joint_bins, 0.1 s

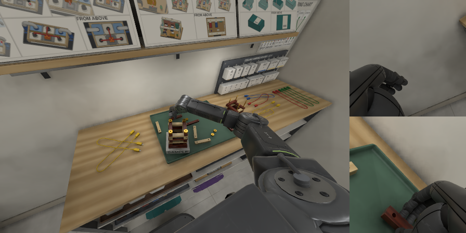R joints 56 46 -65 85 45 -56 38, 624 -257 27, 0 -1 -100, 100 6 0, 11, tips 13 28 104, 19 52 105, 5 52 105, -8 33 50, -18 34 45. L joints 36 116 -48 113 89 -39 28, 402 520 203, 0 0 -100, -97 -26 0, 81, tips 13 10 103, 18 -89 104, 3 -90 105, -11 -90 102, -24 -88 86. Torso joints 709. Base. Head -25 44. Camera 128 -34 563, 65 -30 -69, -42 -91 0

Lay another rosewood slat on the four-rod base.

128 139 130 133 137 130 121 0 128 128 128 128 128 128 128 128 128 128 128 127 128 128 128 128 128 128 128 128 128 128 255 128 128 128 128 128 128 128 128 128 128 128 128 128 128 128 128 128 128 128 128 128
